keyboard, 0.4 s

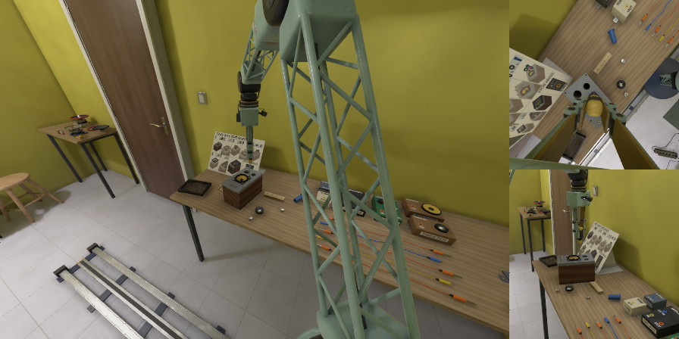R -26 413 819, 0 100 0, 7 0 -100, 30. Base. Head -24 32. Camera 722, 0 54 84, 100 0 0

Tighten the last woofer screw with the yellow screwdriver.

> s4 e35 x8
